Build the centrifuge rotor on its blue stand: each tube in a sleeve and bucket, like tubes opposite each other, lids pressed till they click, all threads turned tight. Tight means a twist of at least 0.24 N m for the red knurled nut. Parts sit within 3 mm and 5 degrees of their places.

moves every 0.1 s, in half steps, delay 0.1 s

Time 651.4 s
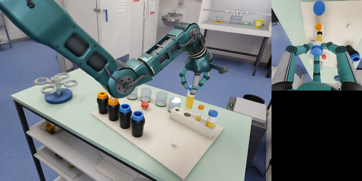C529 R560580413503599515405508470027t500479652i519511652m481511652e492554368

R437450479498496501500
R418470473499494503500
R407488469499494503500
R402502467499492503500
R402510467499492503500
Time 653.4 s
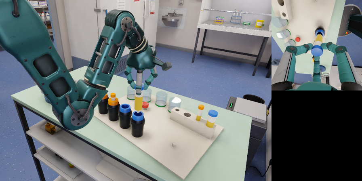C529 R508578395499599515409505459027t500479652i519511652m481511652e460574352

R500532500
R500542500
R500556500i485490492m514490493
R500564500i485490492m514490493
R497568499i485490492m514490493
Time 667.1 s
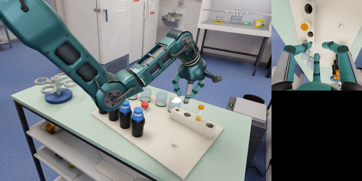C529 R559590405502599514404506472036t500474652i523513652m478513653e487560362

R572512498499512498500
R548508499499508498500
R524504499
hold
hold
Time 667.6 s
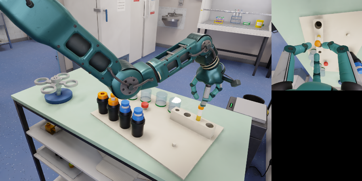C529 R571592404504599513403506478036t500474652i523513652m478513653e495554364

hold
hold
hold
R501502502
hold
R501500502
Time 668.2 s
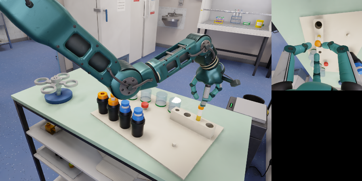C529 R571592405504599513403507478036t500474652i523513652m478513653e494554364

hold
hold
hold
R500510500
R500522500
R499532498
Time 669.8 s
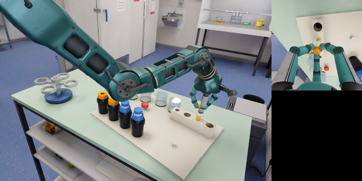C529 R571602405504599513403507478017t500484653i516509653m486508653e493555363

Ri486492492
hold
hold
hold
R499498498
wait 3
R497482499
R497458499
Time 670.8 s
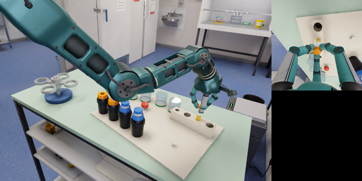C529 R571601404504599513403507479016t500485652i515509652m487508653e493556363

R500428500
R500406500500500500500
R496398500
R488402503500498500500
R467416509498492501500
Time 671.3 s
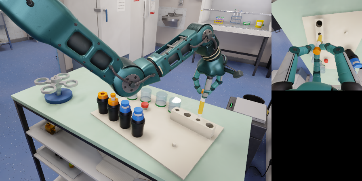C529 R570579404505599514403508479016t500485652i515508652m487508653e497551366

R445434515499488503500
R422456522501484502500
R406476525500480500500
R398492527498476501500
R396504528499476503500
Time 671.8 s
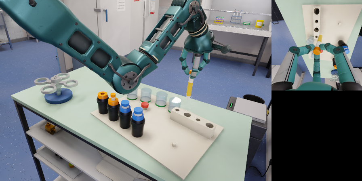C529 R551565410503599514407508465016t500485652i515508652m487508653e490555369

R396510528499478503500
R398512527499478503500
R398512529499478503500
R397510530499476503500
R398510527501476502500
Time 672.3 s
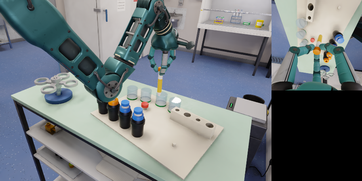C529 R523568417499599514416507446016t500485652i515508652m487508653e476563371

R398510527501478502500
R398510527499478503500
R398510527499478503500
R398510527501478502500
R398510527501478502500
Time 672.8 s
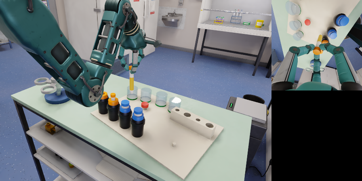C529 R494570424496599513429507429016t500485652i515508652m487508653e462568371

R399510526498478501500
R404510526498478501500
R424508521501484502500
R449504514501490502500
R474502506501494502500
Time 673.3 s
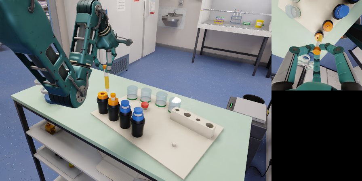C529 R470573431494599512443506418016t500485652i515508652m487508653e452569372

hold
hold
Ri488493494m514491492
hold
hold
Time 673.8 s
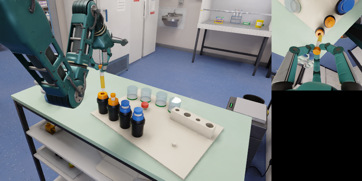C529 R468573431493599512445506417016t500485652i515508652m487508653e452569371

R501508502504500500500
R501514502510500502500
R500520500m514491491
R500522500m514491491
R500528500m514491492
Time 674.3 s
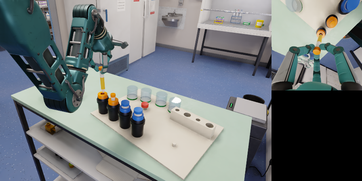C529 R468576432492598516445509417015t500485652i515508652m487508652e451572366

R500536500m513491492
R500552500m513491492
R500566500m513491492
R499572498m513491492
R499568498m513491492
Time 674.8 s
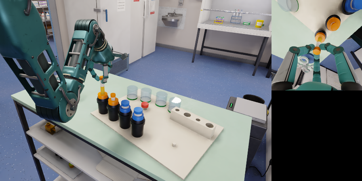C529 R468590432492598516445509417015t500485652i515508652m487508652e448575356

R500550500m513491492
R500530500t500508496i491494495m510493494
R500514500502498499500t500503499i497498499m504497499
Rt500499500i501500500m499500500
R502500499500498500500t500499500
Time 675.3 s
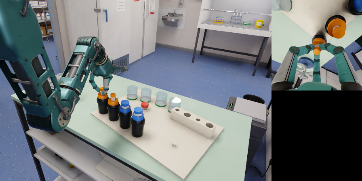C529 R468600432492598517445510417017t500484652i515509652m486508653e447576351

Rt500498499i501501499m499501499
Rt500498500i502501500m498501500
Rt500494500i505503500m494503500
Rt500492500i507504500m493504500
Rt500494500i504503500
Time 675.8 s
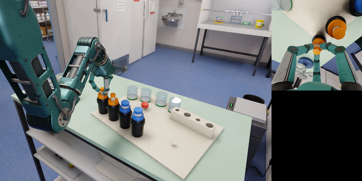C529 R468600432492598516446509416027t500478652i519511652m482511653e447576351

hold
R500492500
R500478500
R503462501500502500500t500499500
R508448503500504500500
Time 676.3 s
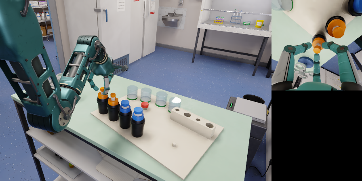C529 R468597432492598516446510416036t500474652i522513652m477513653e447575354

R520454504497510499500t500498500i502501500m498501500
R534474506495518498500
R546498509495526498500t500497500i503502500m497502500
R556518511495530498500
R561530511495532498500t500497500i503502500m497502500
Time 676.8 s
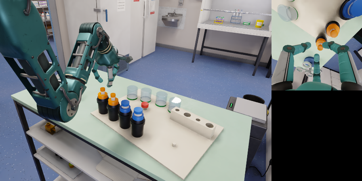C529 R477590433495599515433508426041t500471652i525514652m475514653e451573362

R561534511493532499500m498501500
R559536512493532499500t500497500i503502500m497502500
R558536510495532498500m498501500
R561536511494532496500
R561536511493530499500
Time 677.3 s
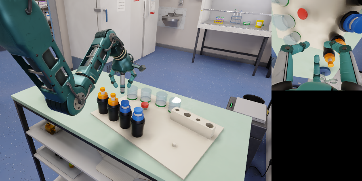C529 R493600436499600509414504449049t500467652i529517652m471516653e456570368

R561536511494530501500
R561536511496532500500
R559536512495532498500
R558534510493532499500
R551530509494528501500
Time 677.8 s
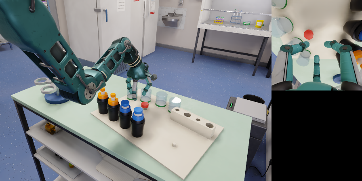C529 R510610439501600502403501477050t500467652i529517652m471517653e464564377

R537522507498520501500
R521512503500510500500
R509504500499504498500
hold
hold
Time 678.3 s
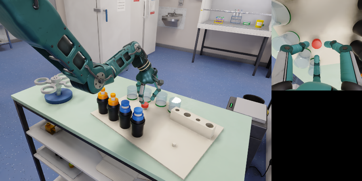C529 R517614440500600500401500490050t500467652i529517652m471517653e467561381

hold
hold
hold
R501500502
hold
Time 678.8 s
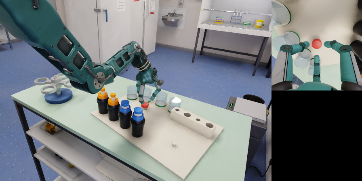C529 R517614440500600500401500489050t500467652i529517652m471517653e467561381

R498500501
hold
R500500500
R500506500
R502516499
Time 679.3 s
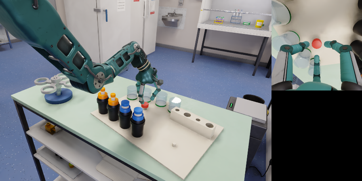C529 R517615440500600500401500489050t500467652i529517652m471517653e467561381

R499526498
R499536498
R500538500
R500528500501498502500
R500514500t500505500i495497500m505497500
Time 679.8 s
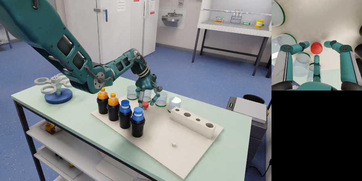C529 R517623440500600500401500489050t500467652i529517652m471517653e467561381

R500506500500500500500t500511500i491495500m510494500
Rt500512500i490494500m511494500
R500498500t500501499i498499499m503498499
R500498500500502500500t500503498i494496497m506496497
Rt500509495i488493493m512493493
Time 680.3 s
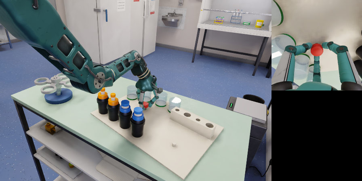C529 R517624440500600500401500489033t500475652i522513652m479512652e467561381

Rt500512495i485491493m515491492
Rm514492493
hold
Ri487492494
R500496500t500513494i483490491m517490491
R500484500t500522489i474484484m526484483
R497466499500498500500t500523488i472483482m528483481
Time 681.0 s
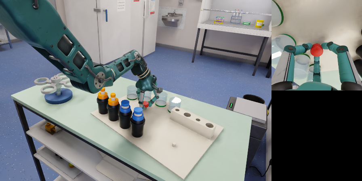C529 R517622440500600500401500490030t500477651i520512651m481511651e467561381

R486442502500494500500t500523488i472483481m528483481
R469424506500490500500m528483481
R447426510500482500500m528483481
R427438515500474500500i472483482m528483481
R412452520498470501500
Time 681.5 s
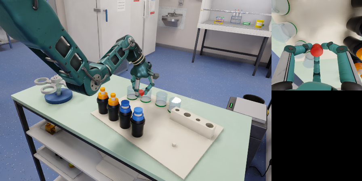C529 R506605442500600501403501476029t500477651i520512651m481511651e462563380

R406468521498466501500
R403478520498466501500
R399482522499466503500
R399486522501464502500
R401486521500464500500
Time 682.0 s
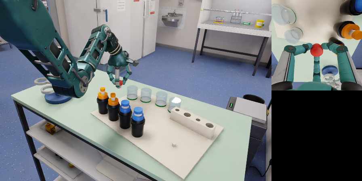C529 R479598448500600500416500446029t500477651i520512651m481511651e451566379

R401486521498466501500
R401486521499466503500
R399486522501464502500i472483481m528483481
R399486522501464502500i472482481m528483481
R401486521501464502500i472482481m528483481
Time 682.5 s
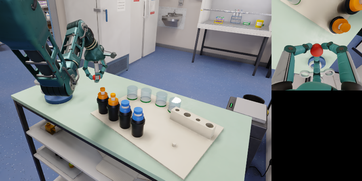C529 R452594454500600500438500421029t500477651i520512651m481511651e442565381

R402484523500466500500i472482481m528482481
R399484522498466501500i472482481m527482481
R399486522499464503500i472482481m527482481
R399486522501464502500i472482481m527482481
R401486521501466502500i472482481m527482481
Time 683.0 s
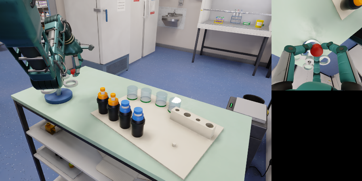C529 R424590460500600499468499405029t500477651i520512651m481511651e432561386

R401490521501466502500i473482481m527482481
R408492520500466500500i473482481m527482481
R432498515500476500500i473482481m527482481
R460502508501486502500i473482482m527482481
R481504502501492502500i473482482m527482481
